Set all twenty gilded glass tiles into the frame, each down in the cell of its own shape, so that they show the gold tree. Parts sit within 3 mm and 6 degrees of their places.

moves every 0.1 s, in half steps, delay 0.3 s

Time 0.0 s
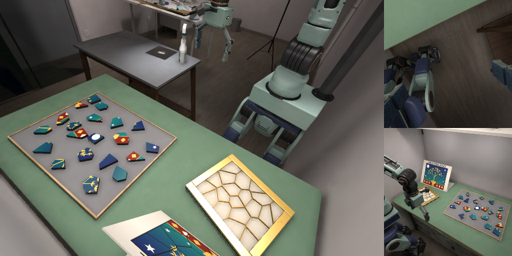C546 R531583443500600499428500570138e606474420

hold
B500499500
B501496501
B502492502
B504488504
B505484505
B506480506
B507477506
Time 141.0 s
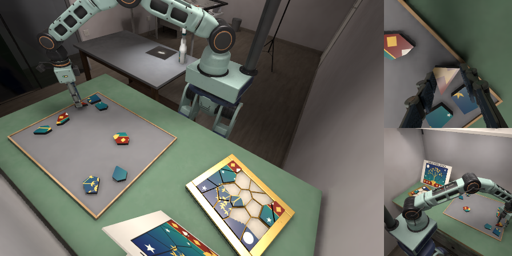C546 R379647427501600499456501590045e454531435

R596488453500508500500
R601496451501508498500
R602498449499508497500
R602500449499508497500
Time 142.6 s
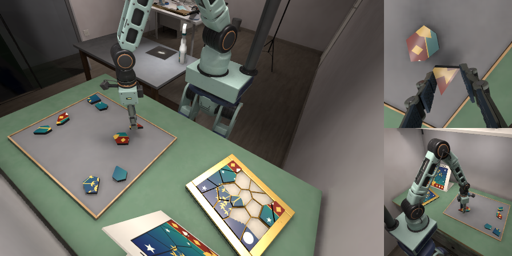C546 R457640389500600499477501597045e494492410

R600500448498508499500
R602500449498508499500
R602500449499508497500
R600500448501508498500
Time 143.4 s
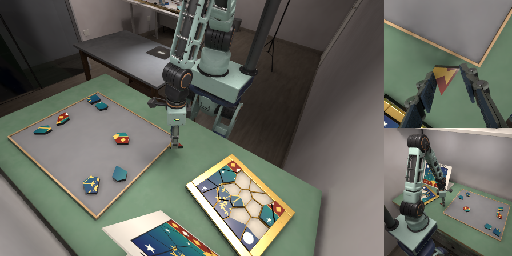C546 R499640369501600499489501599045e522489397

R602498449501506498500
R602498449500508500500
R601500451498508499500
R601500451498508499500
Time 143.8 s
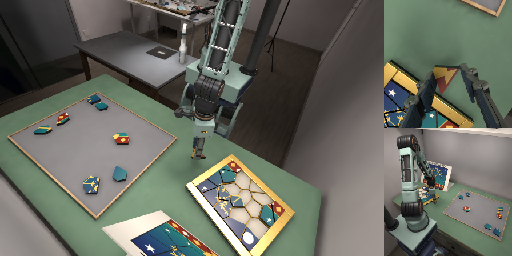C546 R524640357500600500496500600045e538491393

R602502449499508497500
R604506448499508497500
R603510450498508499500
R596514453500506500500
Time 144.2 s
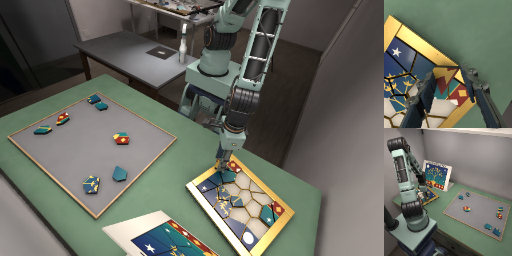C546 R546640346500600500502500600045e553494390

R584516459498506499500
R561514470498506499500
R539508482
R517502492
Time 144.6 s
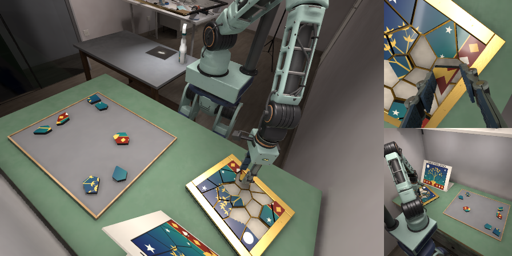C546 R568642335500600501508499600045e567501387

R503500497
hold
hold
hold
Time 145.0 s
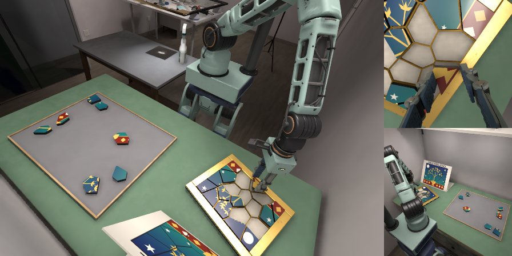C546 R577644331500600500510500599045e573506386

R499504502
R497508501500502500500
R497512501
R499510502
R500510500
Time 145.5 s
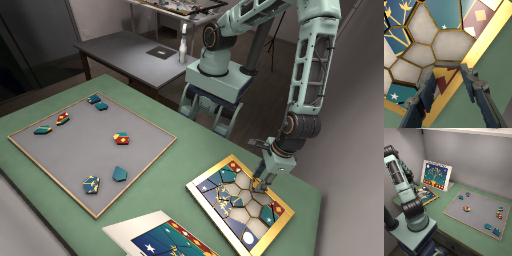C546 R577644331501600500510500599045e572506386

R500510500
R500510500
R500508500
hold
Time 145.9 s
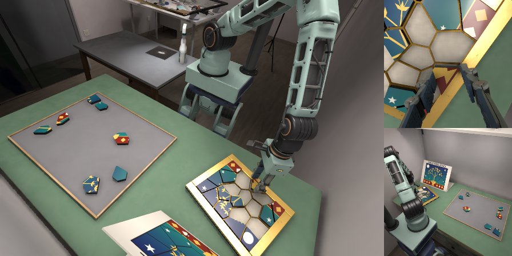C546 R577646331501600500511500599045e572507385

R500502500
hold
hold
R500502500500500500515
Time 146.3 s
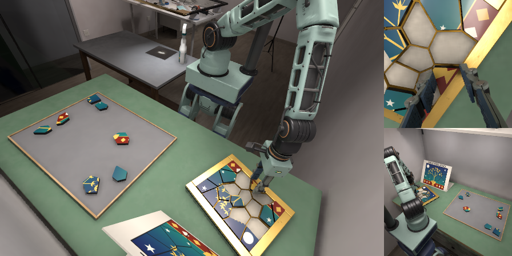C546 R577648331501600500511500599045e573508384

R500500500500500500506
hold
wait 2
R500494500
R496486500
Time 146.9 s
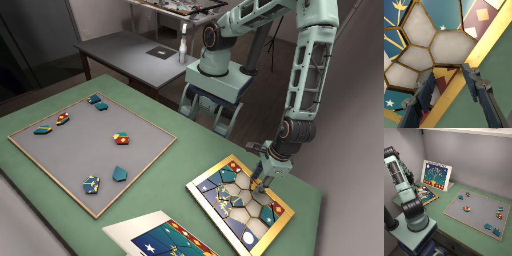C546 R577648331501600500511500599051e573508384

R488478503
R469476510500498500518
R445478519500496500500
R424482527
R407490533500496500500
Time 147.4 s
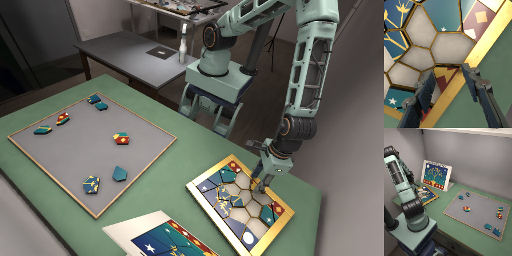C546 R576645331501600500511500599051e572506385

R399496534500496500500
R399500536502496501500
R398500538502496501500
R399500536502496501500
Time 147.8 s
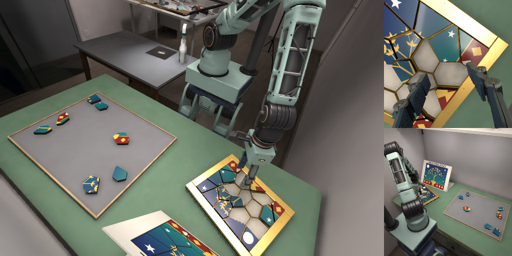C546 R563642336501600499509500600069e562499387

R396500537502496501500
R399500536500494500500
R398500538
R399500536499496502500
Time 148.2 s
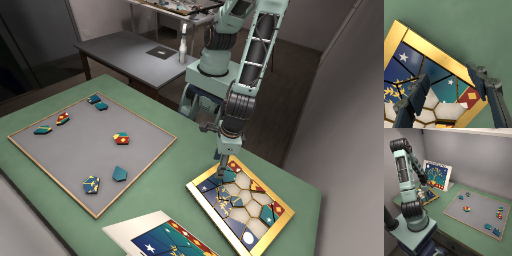C546 R538642344501600500505500600069e548495387

R401500535501496503500
R399500536502496501500
R396500537500496500500
R396500537499496502500
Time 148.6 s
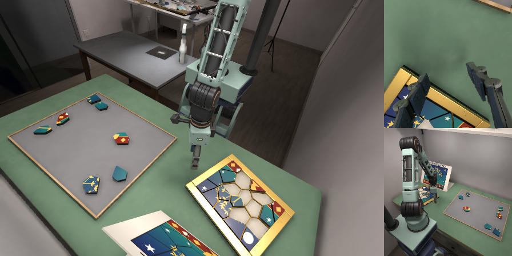C546 R516641352501600499502501600069e533493389

R398500538499496502500
R399500536502496501500
R396500537502496501500
R399502536499494502500
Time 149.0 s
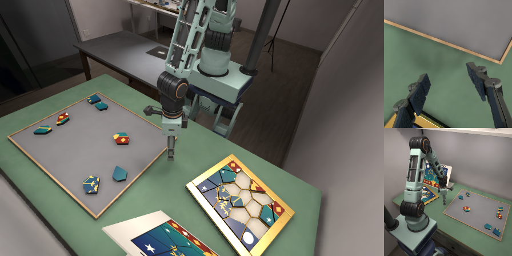C546 R494641360501600499498501600069e518493392

R400504537499494502500
R398508538
R401510535502496501500
R408514535
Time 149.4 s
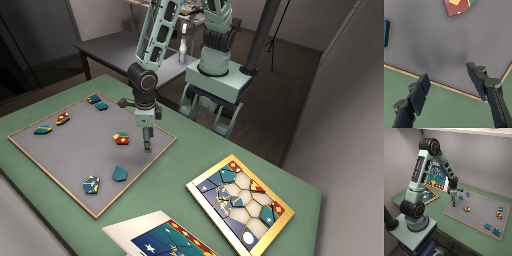C546 R472642367501600499494501600069e505495396

R423514529499498502500
R445512519499498502500
R467506509
R488502503
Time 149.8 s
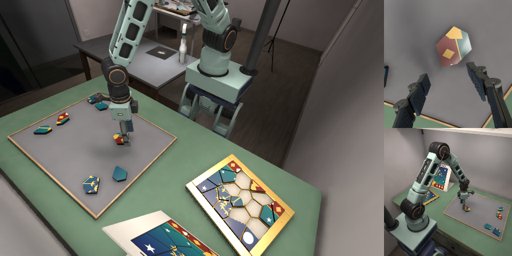C546 R451644375501600499491501600069e492500400

hold
hold
hold
R504508502
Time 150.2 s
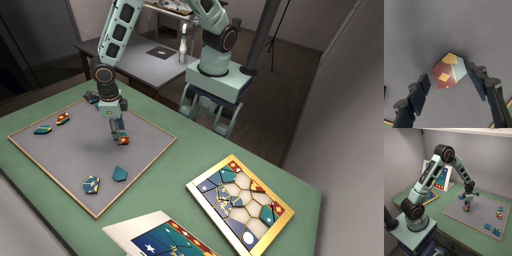C546 R443645378501600499490501600069e487503401

R505518504
R503520503
R502516501
R500510500
